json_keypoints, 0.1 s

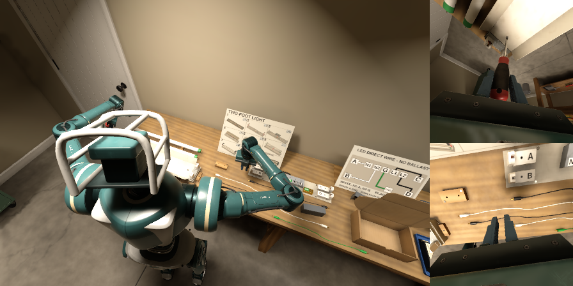R 397 -358 133, -1 0 -100, -16 -99 1, 14. L 531 469 203, -13 45 -88, -96 -29 0, 33. Base. Camera -226 -259 1050, 65 7 -76, 13 -99 1
{"right": {"points": [398.5, -357.9, 252.6, 399.6, -341.7, 132.5, 394.3, -375.1, 132.8]}, "left": {"points": [547.0, 414.7, 309.2, 505.9, 461.6, 203.3, 556.6, 476.7, 203.6]}, "base": [0.0, 0.0, 0.000]}

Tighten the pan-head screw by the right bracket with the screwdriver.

{"right": {"points": [399.3, -357.2, 252.4, 400.3, -341.2, 132.3, 395.0, -374.6, 132.5]}, "left": {"points": [538.8, 413.9, 304.8, 521.4, 467.9, 198.5, 541.4, 470.4, 198.4]}, "base": [0.1, 0.0, 0.000]}
